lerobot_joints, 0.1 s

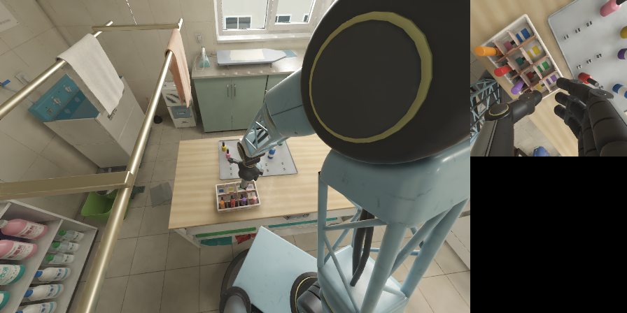R joints -62 22 -10 131 -1 24 49, 372 383 157, 10 1 -100, 99 8 10, 23, tips 0 -24 175, 30 22 178, 0 22 178, -30 23 178. Torso joints 552. Base. Head 31 53. Camera 4 241 874, 51 31 -80, 51 -86 0
{"j1.pos": -61.6, "j2.pos": 21.6, "j3.pos": -9.7, "j4.pos": 131.0, "j5.pos": -0.9, "j6.pos": 23.7, "j7.pos": 48.9, "grip.pos": 15, "thumb_x.pos": 0.0, "thumb_y.pos": -24.4, "thumb_z.pos": 175.4, "index_x.pos": 30.3, "index_y.pos": 22.4, "index_z.pos": 177.8, "middle_x.pos": 0.0, "middle_y.pos": 22.3, "middle_z.pos": 177.7, "ring_x.pos": -30.3, "ring_y.pos": 22.7, "ring_z.pos": 178.3, "t1.pos": 551.6, "forward.pos": 0.0, "left.pos": 0.0, "turn_left.pos": 0.0, "pan.pos": 30.9, "tilt.pos": 53.3}

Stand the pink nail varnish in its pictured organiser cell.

{"j1.pos": -62.1, "j2.pos": 26.8, "j3.pos": -10.2, "j4.pos": 120.9, "j5.pos": 0.8, "j6.pos": 29.1, "j7.pos": 52.3, "grip.pos": 15, "thumb_x.pos": 0.0, "thumb_y.pos": -24.2, "thumb_z.pos": 175.4, "index_x.pos": 30.3, "index_y.pos": 23.0, "index_z.pos": 177.9, "middle_x.pos": 0.0, "middle_y.pos": 22.7, "middle_z.pos": 177.8, "ring_x.pos": -30.3, "ring_y.pos": 22.8, "ring_z.pos": 178.7, "t1.pos": 551.7, "forward.pos": 0.1, "left.pos": 0.0, "turn_left.pos": 0.0, "pan.pos": 30.8, "tilt.pos": 53.3}
